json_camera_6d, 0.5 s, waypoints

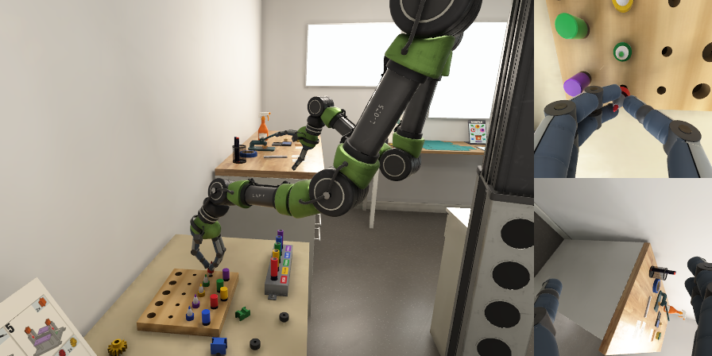R 82 -111 1377, -62 37 69, -40 -91 12, 126, tips 0 -75 146, 12 74 147, -12 74 147. L -172 254 1021, 5 96 26, -98 0 20, 3, tips 0 9 145, 12 -11 147, -12 -11 147. Base. Camera 594, 0 -96 -28
{"right": {"position": [0.082, -0.111, 1.377], "rotation": [-0.673, 0.200, -0.713, -0.398, -0.909, 0.121], "gripper": 0.126, "thumb": [0.000, -0.075, 0.146], "index": [0.012, 0.074, 0.147], "middle": [-0.012, 0.074, 0.147]}, "left": {"position": [-0.172, 0.254, 1.021], "rotation": [-0.197, 0.267, -0.944, -0.979, -0.002, 0.203], "gripper": 0.003, "thumb": [0.000, 0.009, 0.145], "index": [0.012, -0.011, 0.147], "middle": [-0.012, -0.011, 0.147]}, "base": [0.000, 0.000, 0.000]}

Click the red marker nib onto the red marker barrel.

{"right": {"position": [0.082, -0.111, 1.377], "rotation": [-0.673, 0.200, -0.713, -0.397, -0.910, 0.120], "gripper": 0.126, "thumb": [0.000, -0.075, 0.146], "index": [0.012, 0.074, 0.147], "middle": [-0.012, 0.074, 0.147]}, "left": {"position": [-0.097, 0.183, 0.988], "rotation": [-0.168, 0.269, -0.948, -0.981, 0.047, 0.187], "gripper": 0.000, "thumb": [0.000, 0.004, 0.143], "index": [0.012, -0.007, 0.145], "middle": [-0.012, -0.008, 0.146]}, "base": [0.000, 0.000, 0.000]}
